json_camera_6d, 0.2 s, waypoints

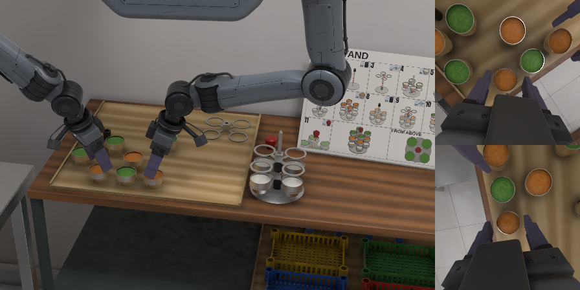R -163 51 1846, -35 78 52, 16 -50 85, 63. L -303 38 1866, 26 71 65, 58 42 -70, 63. Base. Camera 1057, 2 -86 -51
{"right": {"position": [-0.163, 0.051, 1.846], "rotation": [-0.922, -0.385, -0.054, 0.158, -0.498, 0.853], "gripper": 0.063}, "left": {"position": [-0.303, 0.038, 1.866], "rotation": [0.773, -0.560, 0.299, 0.577, 0.424, -0.698], "gripper": 0.063}, "base": [0.000, 0.000, 0.000]}

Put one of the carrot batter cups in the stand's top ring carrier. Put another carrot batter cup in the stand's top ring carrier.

{"right": {"position": [-0.166, 0.051, 1.847], "rotation": [-0.921, -0.386, -0.054, 0.159, -0.499, 0.852], "gripper": 0.063}, "left": {"position": [-0.307, 0.039, 1.865], "rotation": [0.769, -0.559, 0.310, 0.585, 0.420, -0.694], "gripper": 0.063}, "base": [0.000, 0.000, 0.000]}
